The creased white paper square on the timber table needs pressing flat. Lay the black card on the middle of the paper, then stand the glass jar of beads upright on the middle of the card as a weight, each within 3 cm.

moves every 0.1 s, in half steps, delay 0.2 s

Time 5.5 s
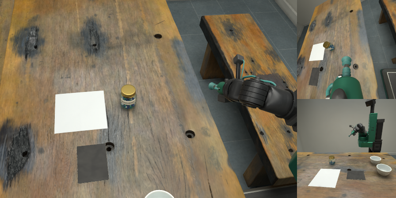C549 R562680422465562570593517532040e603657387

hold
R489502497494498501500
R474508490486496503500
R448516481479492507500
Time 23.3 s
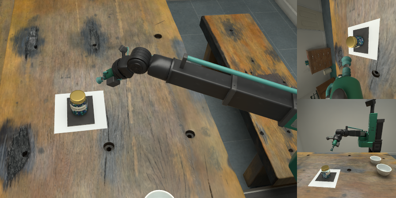C549 R467695437429568517569565531040e525665423

hold
hold
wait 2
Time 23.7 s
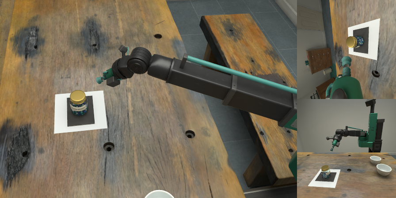C549 R467695437429568517569565531040e525665423

hold
hold
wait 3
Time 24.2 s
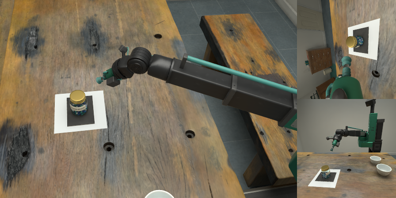C549 R467695437429568517569565531040e525665423

hold
hold
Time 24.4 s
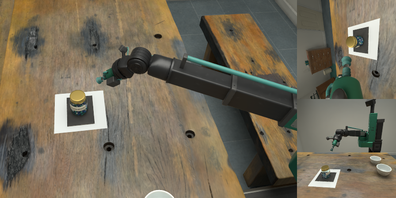C549 R467695437429568517569565531040e525665423

hold
hold
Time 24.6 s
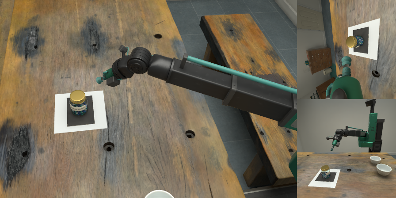C549 R467695437429568517569565531040e525665423

done
